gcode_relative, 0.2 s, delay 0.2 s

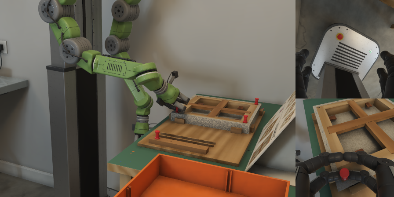R 412 30 886, 18 75 -63, 97 -22 0, 0, tips 18 -9 130, 18 4 130, -18 12 129, -18 -13 129. L 136 154 571, 6 -17 -98, 43 -89 18, 126, tips 18 74 147, 18 -74 147, -18 -74 147, -18 74 147. Base. Camera 1045 -1185 1308, -53 81 -28, 83 55 2

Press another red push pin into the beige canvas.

T1 G91 G1 X0.4 Y1.2 Z4.9
